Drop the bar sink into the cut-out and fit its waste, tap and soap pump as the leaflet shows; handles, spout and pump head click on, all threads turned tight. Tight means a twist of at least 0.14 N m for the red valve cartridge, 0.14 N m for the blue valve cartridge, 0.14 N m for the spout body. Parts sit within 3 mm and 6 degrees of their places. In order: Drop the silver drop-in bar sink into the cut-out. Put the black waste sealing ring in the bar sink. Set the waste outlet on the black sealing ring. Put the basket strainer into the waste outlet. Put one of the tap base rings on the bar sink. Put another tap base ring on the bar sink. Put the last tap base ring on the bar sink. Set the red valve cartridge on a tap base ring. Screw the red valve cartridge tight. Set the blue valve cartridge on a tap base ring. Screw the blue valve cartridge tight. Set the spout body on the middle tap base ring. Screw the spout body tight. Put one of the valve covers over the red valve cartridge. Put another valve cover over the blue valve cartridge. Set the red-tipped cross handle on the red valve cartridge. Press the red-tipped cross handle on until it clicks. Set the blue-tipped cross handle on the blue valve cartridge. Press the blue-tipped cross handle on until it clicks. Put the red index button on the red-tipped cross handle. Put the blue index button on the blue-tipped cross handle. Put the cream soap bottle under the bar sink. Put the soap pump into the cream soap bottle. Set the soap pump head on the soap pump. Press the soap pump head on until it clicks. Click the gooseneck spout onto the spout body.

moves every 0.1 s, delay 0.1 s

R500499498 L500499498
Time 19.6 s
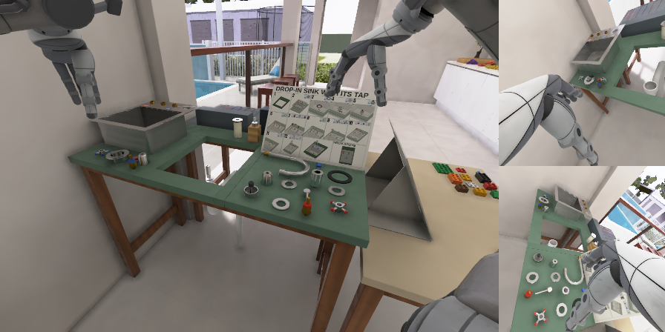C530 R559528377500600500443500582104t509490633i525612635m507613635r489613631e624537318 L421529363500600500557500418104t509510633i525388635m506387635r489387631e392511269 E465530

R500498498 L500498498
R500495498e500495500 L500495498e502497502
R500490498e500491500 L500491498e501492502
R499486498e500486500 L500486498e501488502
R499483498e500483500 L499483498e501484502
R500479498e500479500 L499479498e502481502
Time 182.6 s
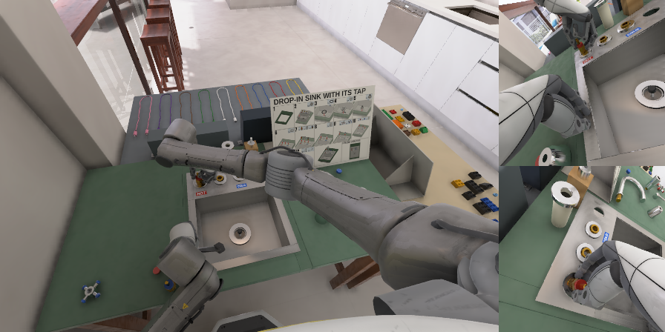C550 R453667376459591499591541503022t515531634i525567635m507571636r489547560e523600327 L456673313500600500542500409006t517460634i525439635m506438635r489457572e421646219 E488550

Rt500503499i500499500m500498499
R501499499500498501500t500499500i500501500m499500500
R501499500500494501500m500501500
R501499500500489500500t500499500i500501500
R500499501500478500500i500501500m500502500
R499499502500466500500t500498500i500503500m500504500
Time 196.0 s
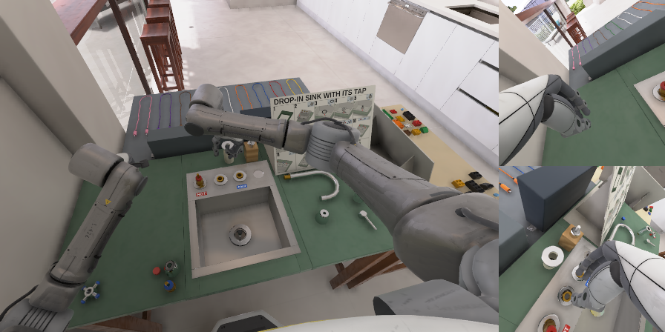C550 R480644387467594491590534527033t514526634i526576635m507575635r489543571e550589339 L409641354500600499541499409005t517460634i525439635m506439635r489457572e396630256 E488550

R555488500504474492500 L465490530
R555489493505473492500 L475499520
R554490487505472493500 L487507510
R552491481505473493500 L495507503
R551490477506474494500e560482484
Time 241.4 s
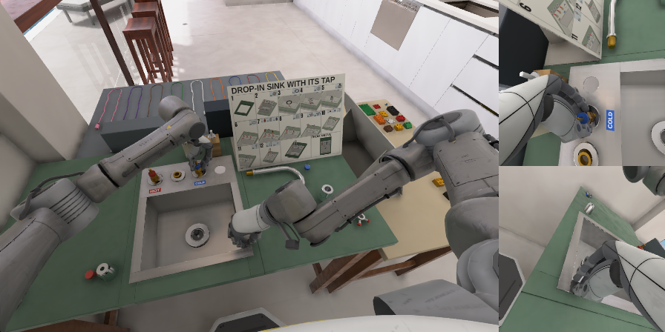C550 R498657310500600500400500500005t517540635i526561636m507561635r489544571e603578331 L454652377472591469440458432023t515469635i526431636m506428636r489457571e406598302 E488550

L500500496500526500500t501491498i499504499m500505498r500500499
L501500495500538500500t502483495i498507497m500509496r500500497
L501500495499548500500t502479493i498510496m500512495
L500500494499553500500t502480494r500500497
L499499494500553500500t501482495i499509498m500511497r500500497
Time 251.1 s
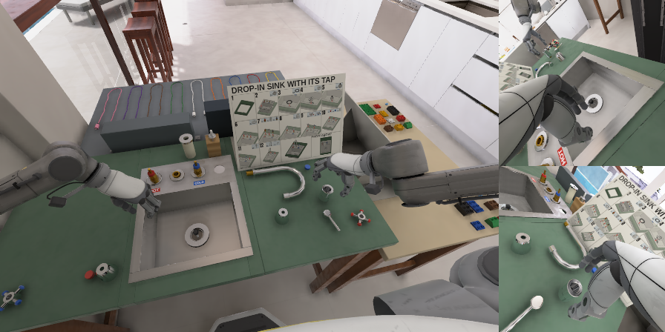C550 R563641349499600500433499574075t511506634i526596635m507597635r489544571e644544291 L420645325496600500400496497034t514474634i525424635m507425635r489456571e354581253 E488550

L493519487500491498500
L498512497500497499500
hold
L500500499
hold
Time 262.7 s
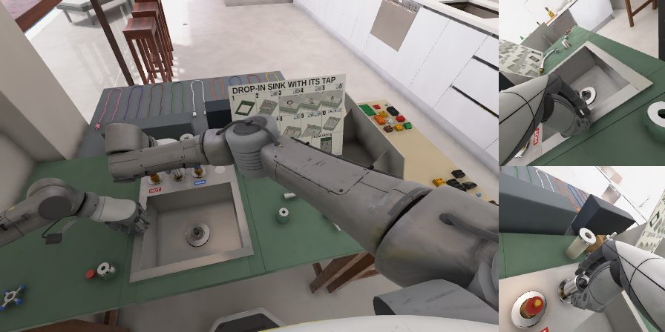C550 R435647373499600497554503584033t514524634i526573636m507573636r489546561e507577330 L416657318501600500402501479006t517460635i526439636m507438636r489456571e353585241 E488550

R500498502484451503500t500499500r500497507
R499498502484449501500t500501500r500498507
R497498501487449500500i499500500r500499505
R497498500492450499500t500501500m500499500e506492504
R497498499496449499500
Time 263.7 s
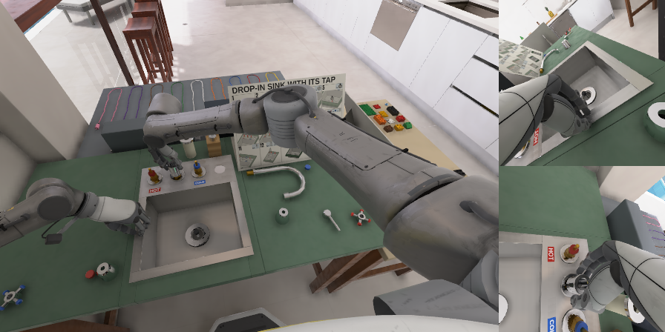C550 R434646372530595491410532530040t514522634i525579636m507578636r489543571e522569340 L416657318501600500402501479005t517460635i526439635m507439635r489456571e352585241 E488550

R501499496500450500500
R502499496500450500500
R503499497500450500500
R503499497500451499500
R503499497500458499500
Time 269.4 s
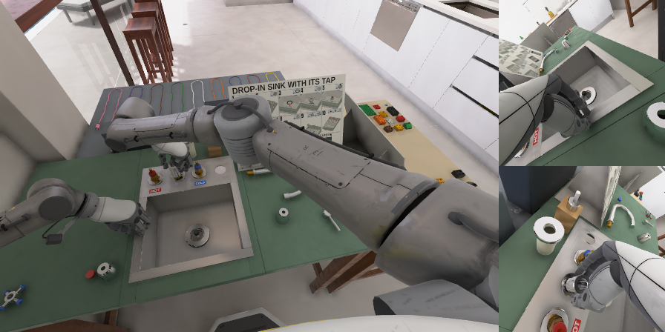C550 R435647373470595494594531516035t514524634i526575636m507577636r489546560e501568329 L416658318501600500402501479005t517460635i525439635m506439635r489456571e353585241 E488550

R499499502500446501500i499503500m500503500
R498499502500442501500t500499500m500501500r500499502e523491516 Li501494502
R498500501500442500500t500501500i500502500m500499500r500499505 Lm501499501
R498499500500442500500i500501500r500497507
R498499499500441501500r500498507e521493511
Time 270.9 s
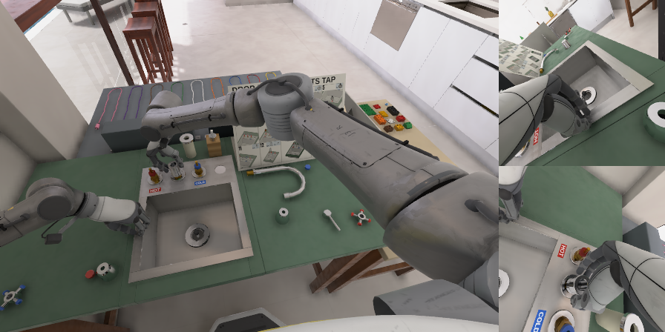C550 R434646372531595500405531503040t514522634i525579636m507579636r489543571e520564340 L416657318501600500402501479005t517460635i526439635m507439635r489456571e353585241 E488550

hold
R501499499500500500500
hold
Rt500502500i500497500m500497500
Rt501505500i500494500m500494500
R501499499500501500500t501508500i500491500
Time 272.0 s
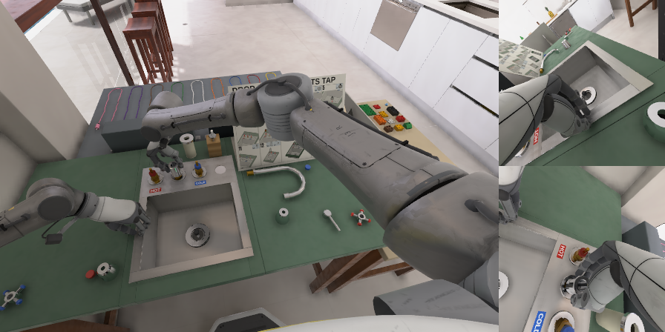C550 R434647372531595496406531514032t514524634i525572636m507574636r489543571e520564340 L416657318501600500402501479006t517460635i526439635m507439635r489456571e353585241 E488550

R502499502500547500500t502519496r500500497
R502499502500552500500t501518496i499492498m499491497r500500497
R502499501500553500500t501518496r500500497
R503499501500553500500t501517496r500500497e490500496
R503499500500553499500t501517496r500501497 Lm500500501
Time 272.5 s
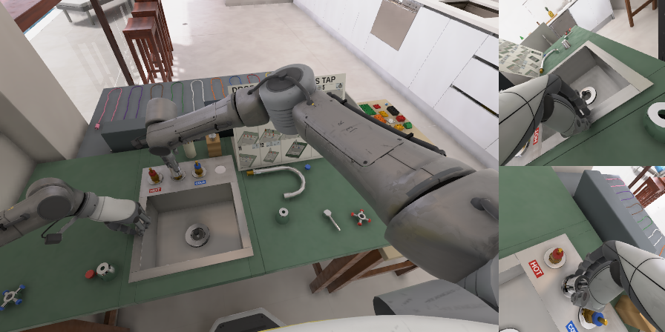C550 R434647373516595473451531581031t515526634i526572635m506574635r489544566e521561341 L416657318501600500402501479006t517460635i526439635m507437635r489456571e352585241 E488550

R503499500500553499500t501517496m500490497r500501497 Lm500501501
R504499499500553499500t501517496r500501497e480505490
R504499499500553500500t501517496e478505489
R504499498500553500500t501517496r500501498e477507487 Li502494502
R503499497499553500500t501517496e473509485
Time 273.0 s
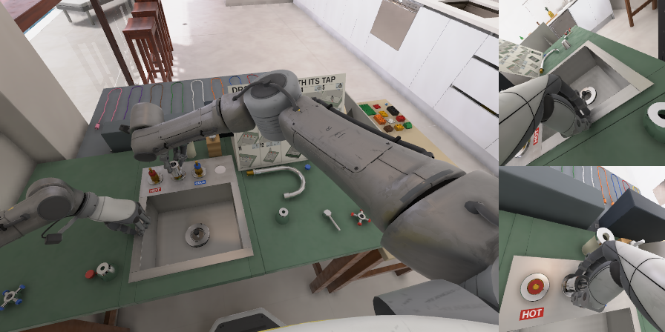C550 R435647373487595472539531587031t515526634i526572635m506574635r489545562e514562338 L416657318501600500402501479006t517460635i525439635m507438635r489456571e352585241 E488550

R503499497499553499500t501517496r500502499
R503499496499553500500t501517496 Lm501500500
R502499495499551500500t501517496
R502499496499542500500t501517496 Li501493502
R501499496499531500500t501517496
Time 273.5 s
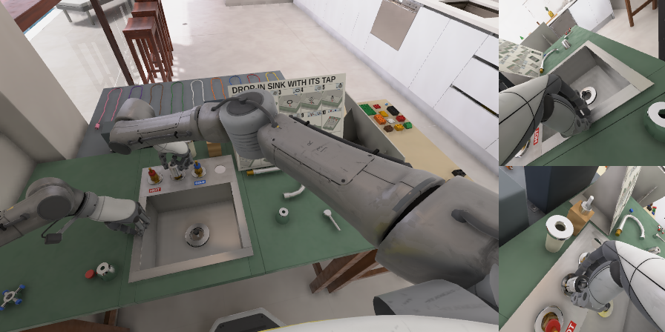C550 R435646373470595494593531519031t515526634i526572635m506574636r489547560e503566330 L416657318501600500402501479005t517460635i526439635m507439635r489456571e352584241 E488550

R501499497499517500500t501517496
Rt501517496 Lm499499500
Rt501517496i499491498
R502499498500500501500t501517496
Rt501517496
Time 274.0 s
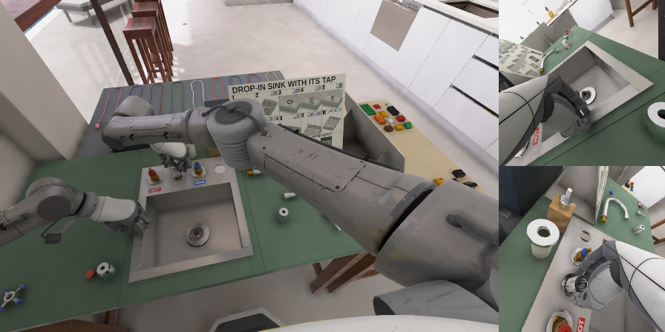C550 R435646373470595500595530499031t515526634i526572635m507574636r489547560e497568326 L416657318501600500402501479005t517460635i525439635m507439635r489456571e353584241 E488550

Rt501517496
Rt500513497i499494498m500493498
Rt500504499i500498499m500498499 Li502492502
R501499499500499501500t500499500i500501500m500501500
R501499499500494501500e497497499
R502499499500488500500t500499500i500501500m500501500
R501499500500477500500t500499500m500501500
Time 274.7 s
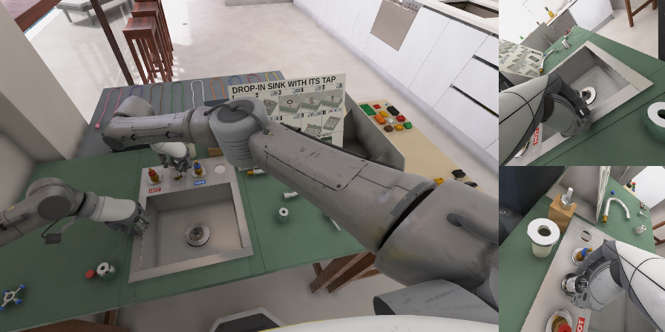C550 R435647373469595499595531502034t514525634i526574635m507576636r489547560e499568327 L416657318501600500402501479006t517460635i526439635m507438635r489456571e353585241 E488550

R501500501500466500500t500497500i500503500m500503500
R500499502500454500500t499496500i500503500m500504500
R499499502500446501500t500497500m500503500e521491518
R499499502500443501500t500500499i499502500m500501500r500498504
R499499501500442500500t500502500r500499505
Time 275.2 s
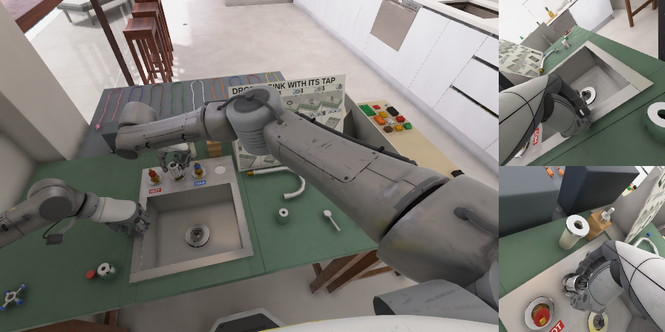C550 R435647373477595479572531562041t514521634i526577635m507579636r489547560e507565334 L416658318501600500402501479005t517460635i526439635m507439635r489456571e353585241 E488550

R498498500500442500500m500499500r500499506e521493511
R497499499499442501500r500499506
R497499499499441501500r500499505e515496508 Li501493503
R498499498500442501500r500498504
R498498498500443501500
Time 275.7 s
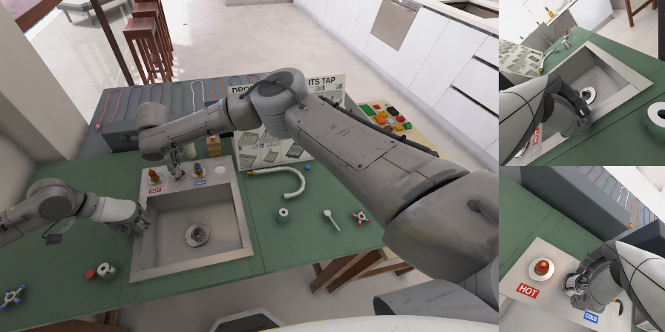C550 R434647372509595469480532593040t514523634i525578635m507579636r489544569e518561340 L416657318501600500402501479006t517460635i526439635m507438635r489456571e353585241 E488550

R498499497499442501500e504502501 Li501492502
R499499498499442501500
R499499498500444501500
R500499497500454501500 Li502492501
R501499497500466501500
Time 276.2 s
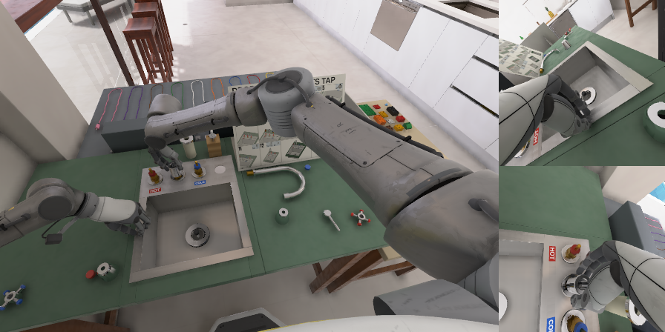C550 R434647372531595492409532527040t514523634i525578635m507579636r489543571e520562341 L416657318501600500402501479005t517460635i525439636m507438635r489456571e352585241 E488550

R501499498499481501500
R501499499499493500500
hold
R501499499
hold
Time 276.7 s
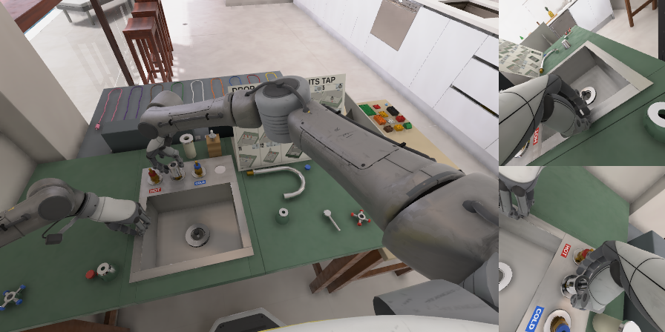C550 R434647372531595501405531496040t514523634i525578635m507579636r489543571e519565339 L416658318501600500402501479006t517460635i526438635m507439635r489456571e353585241 E488550

Lm500501500
R501499500
R501500500 Li501494502
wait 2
R501499500 Lm500499500
hold
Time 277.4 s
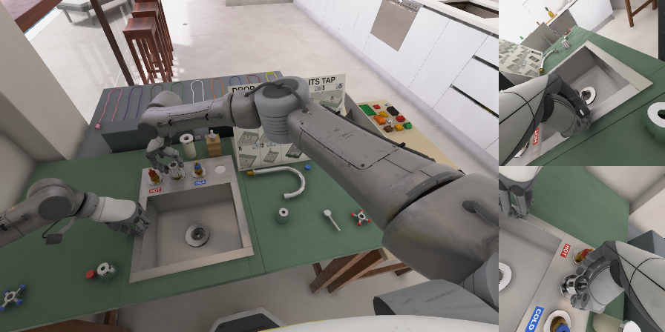C550 R434647372531595501405531497040t514523634i525578635m507579636r489543571e518565339 L416658318501600500402501479005t517460635i526438635m507439635r489456571e353585241 E488550

Rt501504500i500496500m500496500
R501499499501501500500t501507500i500493500m500492500
R501499499501502500500i500493500m500494500 Li501495502
R501499499500504500500t500499500i500495500m500494500
R501499500500511500500t500505498i500498499m500497498e500496500
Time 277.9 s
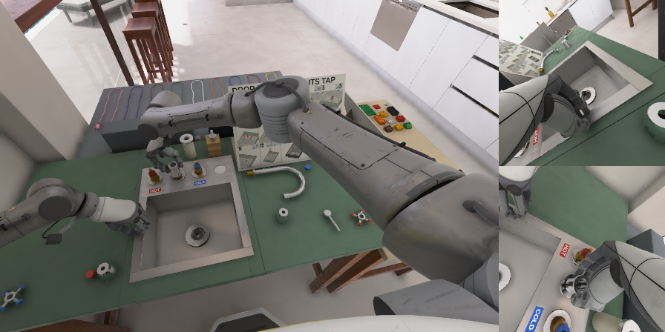C550 R434647372531595501405531499033t514525635i526574636m507574636r489543571e518565339 L416657318501600500402501479006t517460635i525439635m507439635r489456571e353585241 E488550

R501499500500521500500t501513497i499495498m500495497r500501498
R502499501500532500500t502520495i499494498m500493497r500500497
R502499502500543500500t502519496i499493498m500492497r500500497e502492502
R502499502500550500500t502518496m500491497r500500497
R502499501500553500500t501518496r500500497 Li502494502
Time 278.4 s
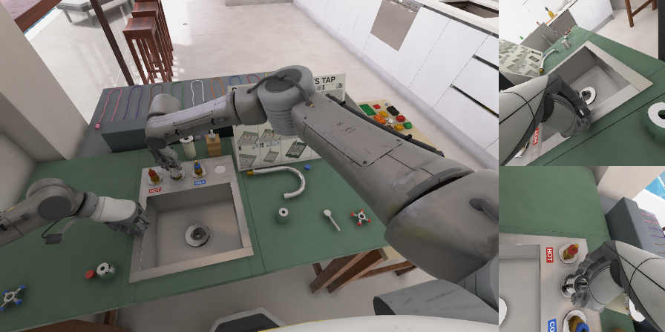C550 R434647373527595484418531549031t515526634i526573635m507574635r489543568e520561341 L416657318501600500402501479005t517460635i525439635m507439635r489456571e352584241 E488550

R502499501500553500500t501517496r500500497e491500497
R503499501500553500500t501517496r500501497
R503499500500553500500t501517496r500501497e484502493
R503499500500553499500t501517496r500501497
R503499499500553499500t501517496r500501497 Li501494502
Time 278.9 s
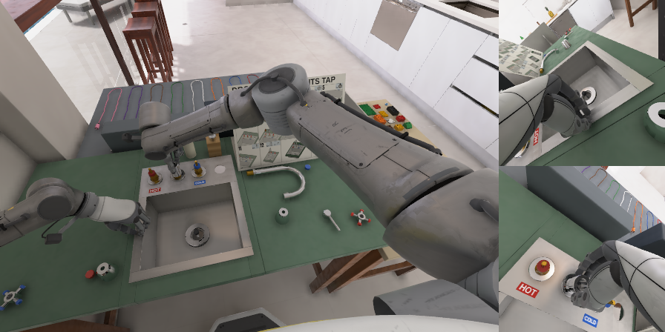C550 R434647373502595469494531595031t515526634i526573635m507574635r489545563e518560340 L416657318501600500402501479005t517460635i526439636m507439635r489456571e352585241 E488550

R504499499500553499500t501518496e476507487
R504499498499553500500t501517496r500501499e476507486
R503499498499553500500t501518496r500501499e475510483
R503499497499553500500t502518496
R503499496500553499500t502518496 Li501493502
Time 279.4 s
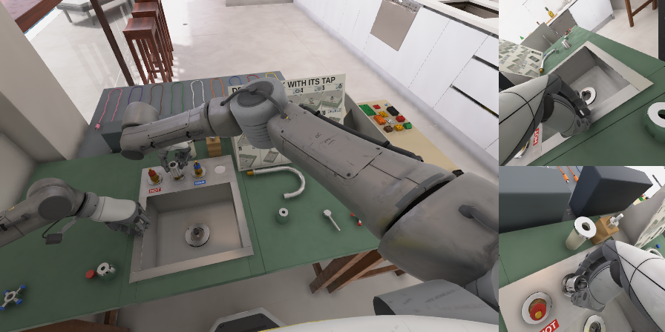C550 R435647373475595481575532558031t515526634i526573635m507574635r489546560e508563334 L416657318501600500402501479005t517460635i525439636m507439635r489456571e353585241 E488550

R502499496499547499500t502517496
R502499497499537500500t501517496
R502499497499524500500t501517496 Li502493502
R502499498500511500500t501517496m499490497
Rt501517496
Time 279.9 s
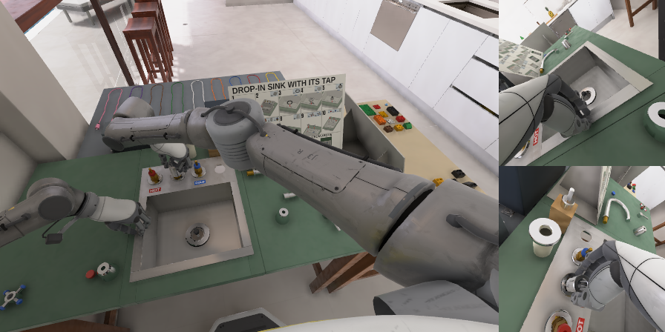C550 R435647373470595500595530499031t515527634i526573635m507575635r489546560e497568326 L416657319501600500402501479005t517460635i525439636m507439635r489456571e353585241 E488550

Rt501517496
Rt501517496 Li502493501
Rt501509498i499496499m500495498
Rt500499500i501500500m501500500
R502499499500497501500i500501500m500501500
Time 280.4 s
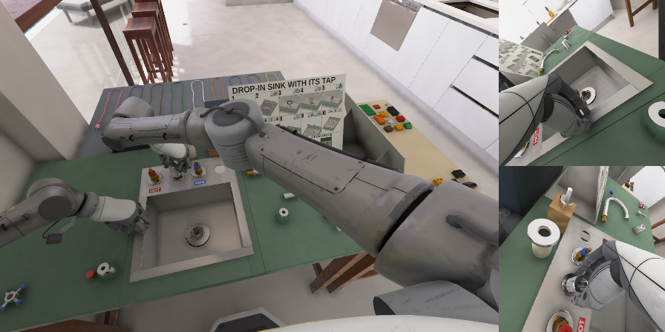C550 R435647373470595500595530499031t515526634i526573635m506574635r489546560e497568325 L416658318501600500402501479006t517460635i526438635m507439635r489456571e353585241 E488550

R502499499500492501500e501497503
R501499500500483501500t500499500i499501500m500501500 L501504498500500501500
R501499501500471500500i500501500m500502500
R501499501500459500500t500497500i500504500m500504500
R500499502500449500500t500497500i500503500e520491516 Li501494503
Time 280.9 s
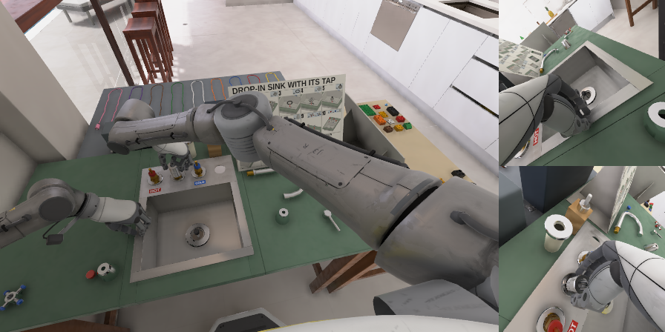C550 R435648373471595490590531530036t514524634i526575635m506577636r489546560e501567329 L416658318500600500402501479006t517460635i526438635m507439635r489456571e353585241 E488550

R499499501500444500500i500502500m500502500r500500501
R498499501500442500500t500499500r500498505
R498499500499442501500t500501500m500499500r500499506e520493514
R498499500499442501500r500499506
R498499500500442501500i500501500r500499506
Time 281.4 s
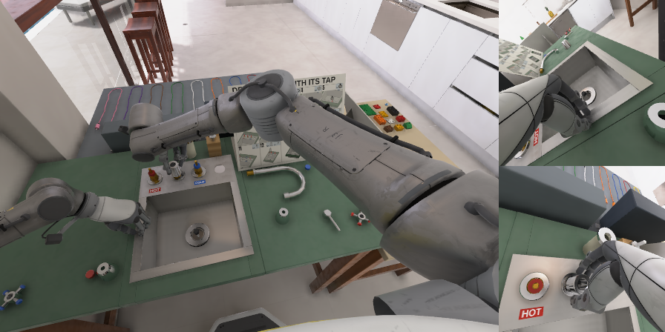C550 R434647373495595469521531593040t514522634i526578635m506579636r489545565e512561337 L416657318501600500402501479005t517460635i525439636m507439635r489456571e352584241 E488550

R498499499500442501500r500499505e516498507
R498499498499442501500 Li502494501
R498499497499443501500
R498500497500442501500e502504500
R499499497500442501500 Li501494501
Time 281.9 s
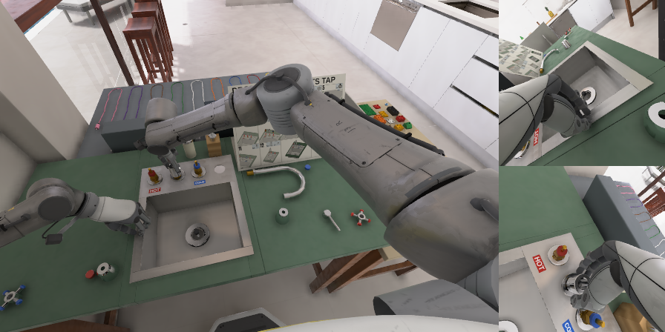C550 R434647372525595480428532562040t514523634i526579635m506579636r489544571e520560341 L416657318501600500402501479005t517460635i526439635m507439635r489456571e352585241 E488550

R499498497499448501500
R500499497499460501500
R501499497500474501500 L500504499i501494502
R502499499500488500500
R502499500
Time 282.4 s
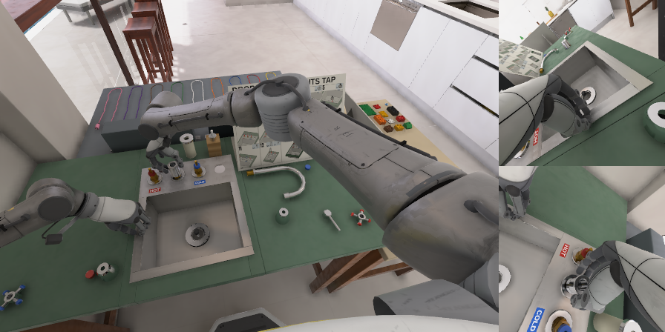C550 R434647372531595502405531497040t514523634i526579635m506579636r489544571e519564340 L416657318501600500402501479006t517460635i526438635m507439635r489456571e353585241 E488550

hold
Li501495502
R501499499t501504500i500497500m500496500
Rt501508500i500493500m500492500
R501499499500502500500t502510500i500490500m500494500 Li501495502
R501499499500505500500t500500499i500495500m500499500
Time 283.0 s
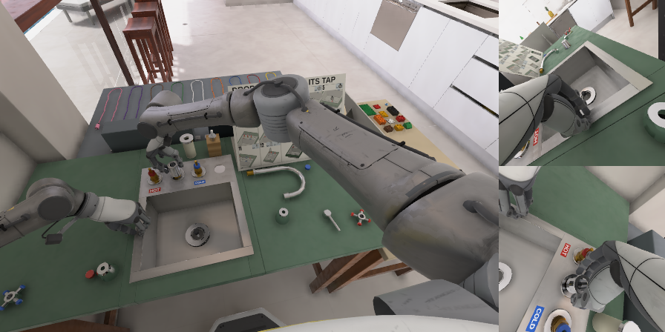C550 R434647372531595502405531497034t514525634i526576635m506576636r489544571e518564339 L416657318501600500402501479006t517460635i526439635m507439635r489456571e352585241 E488550

R501500500500511500500t500504499i499499500m500497499
R501500500500521500500t501512497i499497498m500493497r500500499e502493501
R502499501501532500500t502516497i499496499r500500497
R502499502501543500500t501516497i499495499m500492498
R502499502500550500500t501516496i499494499m500491497r500500497
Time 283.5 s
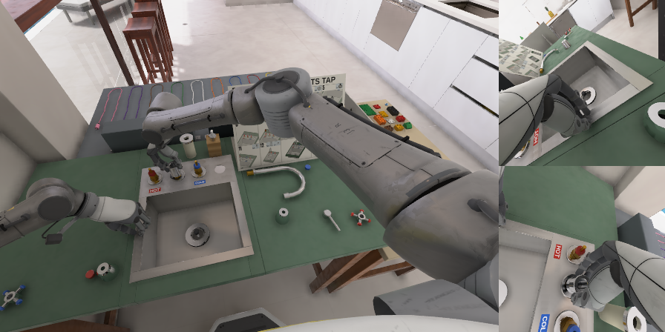C550 R434647372531595492409532526031t515527634i526573635m506575636r489544570e519561340 L416657318501600500402501479006t517460635i526439636m507439635r489456571e353585241 E488550

R503500502500553500500t501517496i499493498m500490497r500500497
R503500502500553500500t501518495i499492498m500489496r500500497e491499497
R504500501500553500500t501518495r500501497
R504499500500553500500t501518495r500501497e486501493
R504499500500553500500t501518495r500501497e482502491
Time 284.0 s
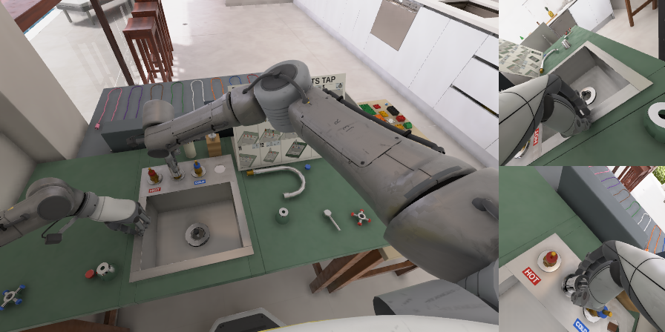C550 R434647373511595471467531589031t515527634i526573635m507575636r489544565e519559341 L416657318501600500402501479006t517460635i525439636m507439635r489456571e352584241 E488550

R504500499500552500500t501518495r500501497e480505489
R504499499499553499500t501518495e478509486
R504499498499553499500t501518495r500501498e475512485
R504499497500553500500t501518495r500501499e474511485
R503499497500552500500t501518495e475510481
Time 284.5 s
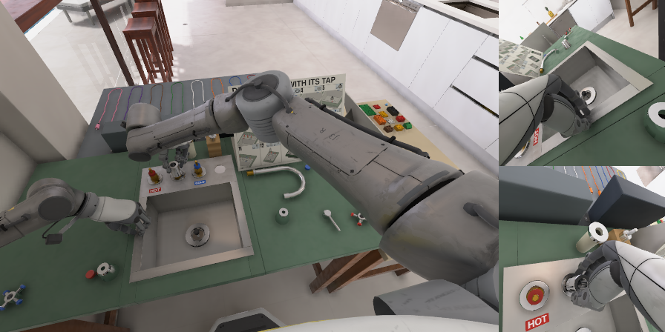C550 R435647373482595475556531577031t515527634i526573635m507575636r489546561e510562336 L416657318501600500402501479006t517460635i525439636m507439635r489456571e353585241 E488550

R503499496499552500500t501518495
R502499496499547500500t501518495
R502500496500537500500t501518495
R502499497500523500500t501518495
R502499498500510501500t501515496i499494498m500491497
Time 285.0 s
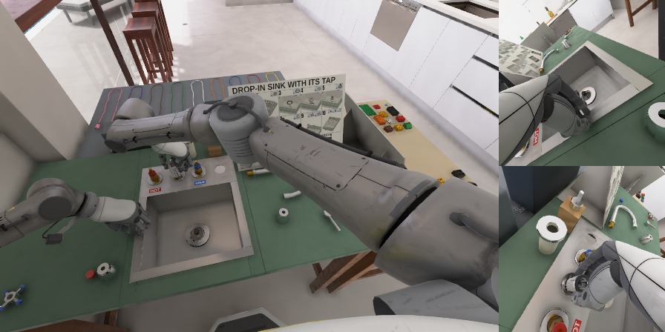C550 R435647373469595497595531507031t515527634i526573635m507575636r489547560e498567327 L416657318501600500402501479006t517460635i526439636m507439635r489456571e353585241 E488550

Rt501513497i499495499
Rt501513497m500492498
Rt501513497i499496499
Rt500507499i499498499m500496499
R501499499500499500500t500500499i500499500m500499500
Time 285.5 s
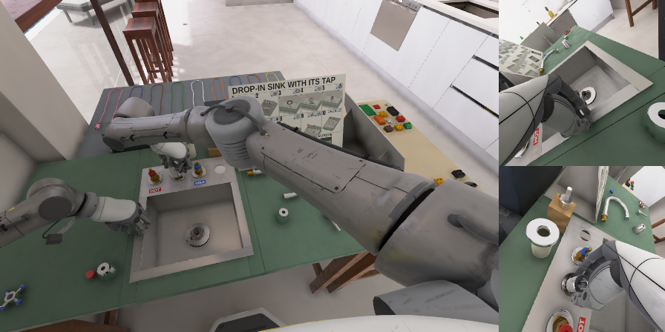C550 R435647373469595500595531498031t515527634i526573635m507575636r489547560e497567326 L416657318501600500402501479005t517460635i525439636m507439635r489456571e353585241 E488550

R501499499500496500500t500499500i500501500m500501500
R501499499500492501500
R501499500500483501500t500499500i500501500m500501500 Li502494501
R501499501500472500500t500499500i500501500m500501500e510494509
R500500502500460500500t499497500i500503500m500503500
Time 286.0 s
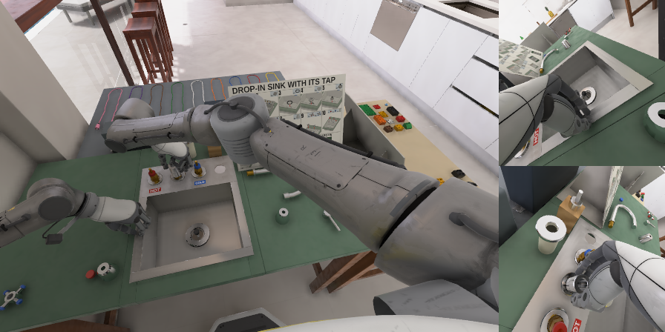C550 R435647373470595494594531516035t514525634i526575635m507577636r489547560e499567328 L416657318501600500402501479005t517460635i526439635m507439635r489456571e353585241 E488550

R500499502500449500500m500504500
R499499501500444501500m500502500r500499502e523490517
R499499501500442501500r500498505
R498499501500442500500t500501500i499500500m500499499r500497507
R498499500500442500500r500498507e518496511 Li501495503m500500501
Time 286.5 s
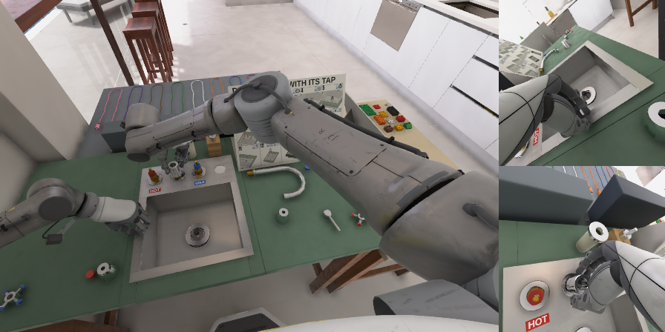C550 R435647373488595471540531586041t514522634i526578635m507580636r489545563e510561336 L416658318500600500402501479006t517460635i526439635m507439635r489456571e353585241 E488550

R498499499499442501500r500499506
R498499498499442501500e516497507 Lm501500501
R498499498500442501500
R498499498500442501500r500500501
R499500497499443501500e503504500 Lm500500499
